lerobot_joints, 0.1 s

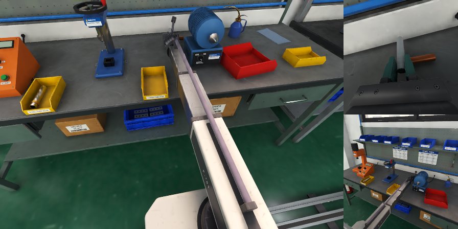R joints 0 219 219 -34 -15 -145, 1064 -22 46, 97 -14 -21, -14 -99 0, 20. Torso joints 415. Base. Camera 31 156 492, 63 -11 -76, -18 -98 0
{"j1.pos": -0.3, "j2.pos": 218.6, "j3.pos": 218.5, "j4.pos": -34.3, "j5.pos": -14.8, "j6.pos": -145.0, "grip.pos": 21, "t1.pos": 415.0, "forward.pos": 0.0, "left.pos": 0.0, "turn_left.pos": 0.0}

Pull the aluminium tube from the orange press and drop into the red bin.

{"j1.pos": -0.3, "j2.pos": 218.8, "j3.pos": 218.8, "j4.pos": -31.9, "j5.pos": -15.8, "j6.pos": -147.3, "grip.pos": 0, "t1.pos": 415.0, "forward.pos": 0.0, "left.pos": 0.2, "turn_left.pos": 0.0}
